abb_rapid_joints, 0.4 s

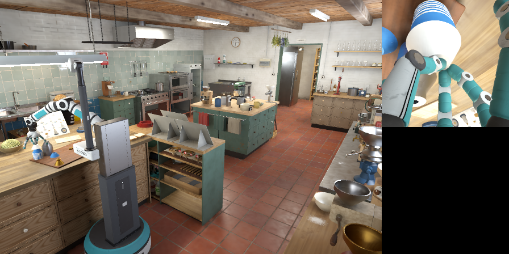R joints -29 50 68 -11 52 49, 708 308 154, 23 -6 -97, 94 -23 23, 4, tips 0 -11 144, 89 -29 145, 7 7 145, -6 7 145, -89 -29 145. Torso joints 795. Base. Camera -1758 1084 975, 59 -75 -30, -78 -62 0
MoveAbsJ [-28.5,50.0,68.5,-11.4,51.9,48.6], vmax, fine, tool0;
g_MoveTo 3.9;
Set_thumb [0.0,-11.0,143.9];
Set_index [88.6,-28.8,144.9];
Set_middle [6.5,7.0,144.7];
Set_ring [-6.2,6.8,145.0];
Set_little [-89.2,-29.1,144.8];
Set_torso [794.8];
Set_base [0.0,0.0,0.0];

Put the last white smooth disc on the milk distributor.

MoveAbsJ [-28.4,49.8,68.8,-11.4,51.7,48.6], vmax, fine, tool0;
g_MoveTo 1.1;
Set_thumb [0.0,-10.0,143.9];
Set_index [89.5,-28.9,145.2];
Set_middle [6.5,6.0,144.7];
Set_ring [-6.2,5.8,145.0];
Set_little [-89.6,-29.2,144.9];
Set_base [-0.2,0.0,0.0];
